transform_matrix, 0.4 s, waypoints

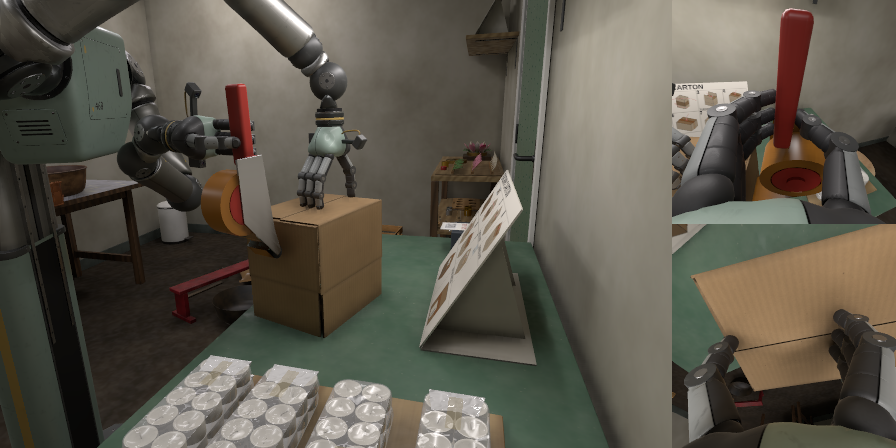R 602 -89 239, 0 -1 -100, -72 -70 1, 110, tips 0 -64 145, 23 63 147, 0 64 146, -23 64 146. L 438 -261 373, 78 -63 -4, -63 -78 -2, 16, tips 0 18 145, 23 -15 146, 0 -16 146, -23 -16 147. Base. Camera 537 -1023 427, 7 96 -26, 100 -8 -3
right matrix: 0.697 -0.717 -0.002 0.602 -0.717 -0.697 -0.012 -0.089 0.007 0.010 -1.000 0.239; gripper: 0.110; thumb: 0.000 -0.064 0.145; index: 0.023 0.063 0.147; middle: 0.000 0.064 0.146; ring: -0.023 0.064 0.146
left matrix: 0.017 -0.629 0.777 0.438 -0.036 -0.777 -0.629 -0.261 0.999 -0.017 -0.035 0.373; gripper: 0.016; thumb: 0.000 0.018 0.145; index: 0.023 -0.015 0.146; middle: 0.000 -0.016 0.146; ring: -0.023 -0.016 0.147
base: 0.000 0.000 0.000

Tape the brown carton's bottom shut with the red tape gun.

right matrix: 0.695 -0.719 0.002 0.601 -0.719 -0.695 -0.002 -0.091 0.003 0.000 -1.000 0.233; gripper: 0.108; thumb: 0.000 -0.062 0.146; middle: 0.000 0.063 0.147; ring: -0.023 0.061 0.147
left matrix: -0.128 -0.610 0.782 0.445 -0.224 -0.750 -0.622 -0.253 0.966 -0.255 -0.041 0.373; gripper: 0.001; thumb: 0.000 -0.006 0.133; index: 0.023 -0.001 0.140; middle: 0.000 -0.002 0.140; ring: -0.023 -0.004 0.142
